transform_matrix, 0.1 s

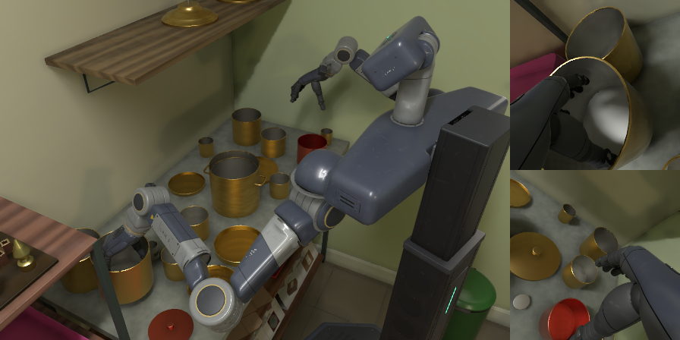R 539 -260 286, 0 0 -100, 97 24 0, 96, tips 15 -12 123, 21 106 124, 4 106 125, -13 107 122, -28 104 102. L 461 514 118, -5 -6 -100, -64 -77 8, 96, tips 17 0 126, 24 -126 114, 4 -126 120, -14 -122 115, -27 -87 109. Base. Camera -352 776 970, 61 -54 -58, -67 -74 -1
right matrix: -0.242 0.970 0.000 0.539 0.970 0.242 -0.001 -0.260 -0.001 -0.001 -1.000 0.286; gripper: 0.096; thumb: 0.015 -0.012 0.123; index: 0.021 0.106 0.124; middle: 0.004 0.106 0.125; ring: -0.013 0.107 0.122; little: -0.028 0.104 0.102
left matrix: 0.769 -0.637 -0.055 0.461 -0.640 -0.766 -0.064 0.514 -0.001 0.085 -0.996 0.118; gripper: 0.096; thumb: 0.017 0.000 0.126; index: 0.024 -0.126 0.114; middle: 0.004 -0.126 0.120; ring: -0.014 -0.122 0.115; little: -0.027 -0.087 0.109
base: 0.000 0.000 0.000

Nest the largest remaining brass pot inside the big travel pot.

right matrix: -0.242 0.970 0.000 0.539 0.970 0.242 0.000 -0.261 0.000 0.000 -1.000 0.286
left matrix: 0.716 -0.695 -0.062 0.462 -0.698 -0.714 -0.052 0.508 -0.008 0.080 -0.997 0.160; thumb: 0.020 0.032 0.113; index: 0.027 -0.134 0.107; middle: 0.004 -0.135 0.115; ring: -0.019 -0.133 0.108
